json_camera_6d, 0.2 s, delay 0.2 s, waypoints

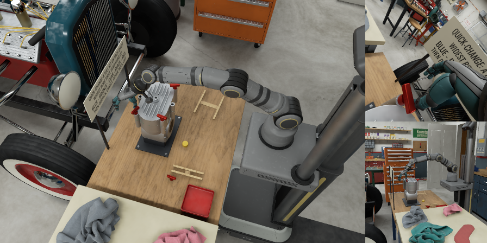R -236 -61 1268, -7 57 82, -100 1 -10, 59, tips 9 7 105, 20 78 106, 5 79 105. Base. Camera 2028, 1 -56 -83
{"arm": {"position": [-0.236, -0.061, 1.268], "rotation": [0.065, 0.824, -0.563, -0.995, 0.012, -0.098], "gripper": 0.059, "thumb": [0.009, 0.007, 0.105], "index": [0.020, 0.078, 0.106], "middle": [0.005, 0.079, 0.105]}, "base": [0.000, 0.000, 0.000]}

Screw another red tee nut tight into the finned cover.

{"arm": {"position": [-0.223, -0.040, 1.255], "rotation": [0.068, 0.827, -0.558, -0.992, -0.003, -0.126], "gripper": 0.069, "thumb": [0.011, -0.003, 0.104], "index": [0.020, 0.078, 0.106], "middle": [0.005, 0.079, 0.105]}, "base": [0.000, -0.001, 0.000]}
